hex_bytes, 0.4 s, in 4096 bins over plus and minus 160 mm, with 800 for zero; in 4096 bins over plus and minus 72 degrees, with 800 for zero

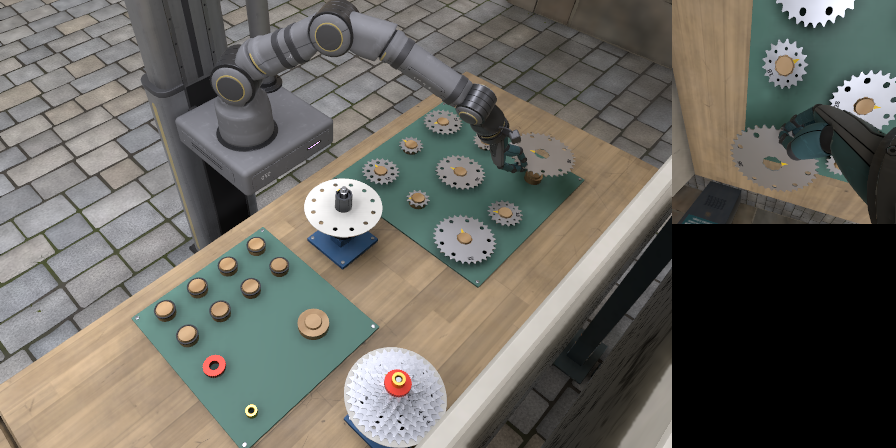R 433 787 855, 95 27 15, -27 96 -4, 0, tips 18 54 94, 18 60 107, 3 61 107. Base. Camera 892, 1 77 64, 100 -1 0

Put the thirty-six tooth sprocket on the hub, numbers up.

8C7726379802875818FFF800800800800800800800800800800800800
